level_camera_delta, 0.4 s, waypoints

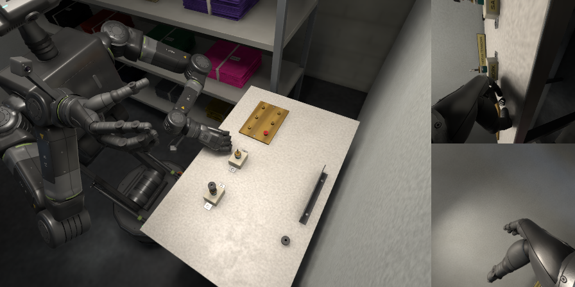R -151 287 294, 97 -11 23, 22 -4 -97, 96, tips 15 -12 123, 21 106 124, 4 106 125, -13 107 122, -28 104 102. L -47 791 578, 53 68 50, -69 0 73, 16, tips 17 -25 106, 17 -68 108, 7 -44 74, -10 -41 66, -21 -39 60. Base. Camera 1652, -9 81 58, 99 11 0

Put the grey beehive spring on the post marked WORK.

R500500500500500500500 L500501501500500500493t501495501i501505500m500500500r500500499l500500500 B500500500
